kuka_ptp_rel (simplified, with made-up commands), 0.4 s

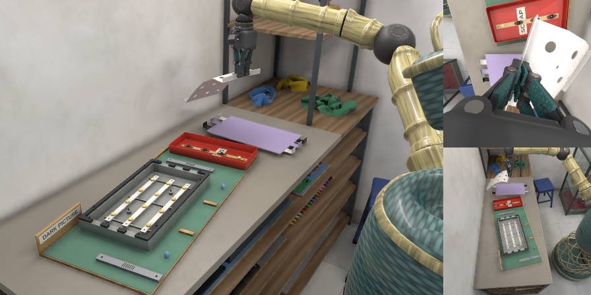R joints 138 44 46 68 -58 -97 -63, 819 -490 303, 1 0 -100, 97 -25 0, 1. Torso joints 433. Camera 29 712 741, 52 -72 -46, -80 -59 1

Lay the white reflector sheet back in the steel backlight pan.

PTP_REL {A1 1.01, A2 -4.29, A3 -0.06, A4 5.53, A5 3.92, A6 3.27, A7 20.09}
GRIP(0.0)
